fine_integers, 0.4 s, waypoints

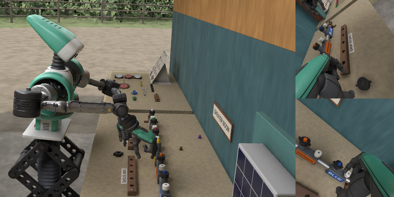R 449 -445 1025, 1 0 -100, 100 0 1, 23, tips 15 20 124, 15 73 125, 6 43 74, -10 40 66, -22 39 60. L 356 -83 928, 1 0 -100, -32 95 -1, 31, tips 15 -15 125, 15 -78 125, 7 -44 74, -10 -40 66, -21 -39 60. Base. Camera 355 -1710 1632, 7 96 -28, 100 -6 4
44866,-44479,102517,22158,22198,184,2292,1520,2022,12387,1504,7303,12516,616,4327,7429,-1023,4026,6570,-2159,3919,5973,35638,-8260,92755,-5073,30875,-50,3071,1489,-1532,12469,1492,-7814,12541,651,-4392,7440,-1012,-4030,6586,-2103,-3945,5956,0,0,0

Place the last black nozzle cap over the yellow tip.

44867,-44469,102510,22157,22197,179,2365,1516,1951,12401,1467,7340,12510,605,4324,7378,-1024,4017,6571,-2131,3922,5976,33582,-7882,89727,-1146,31333,-32,3087,1495,-1513,12466,1511,-7783,12598,652,-4393,7452,-1018,-4025,6534,-2068,-3948,5975,-1,-1,-2
